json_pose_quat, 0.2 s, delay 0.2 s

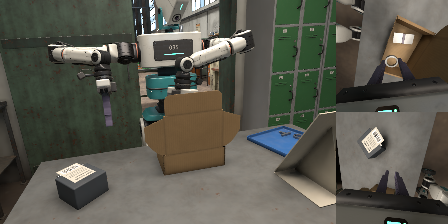R 399 -345 182, 27 0 -96, -96 2 -27, 22. L 434 -68 133, 7 -14 -99, 88 48 -1, 47. Base. Camera 1277 -293 460, -94 20 -28, 23 97 -6
{"right": {"position": [0.399, -0.345, 0.182], "rotation": [0.097, -0.695, 0.706, -0.094], "gripper": 0.022}, "left": {"position": [0.434, -0.068, 0.133], "rotation": [0.065, 0.506, 0.859, -0.043], "gripper": 0.047}, "base": [0.000, 0.000, 0.000]}

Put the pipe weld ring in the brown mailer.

{"left": {"position": [0.455, -0.119, 0.129], "rotation": [0.073, 0.502, 0.861, -0.046], "gripper": 0.037}}
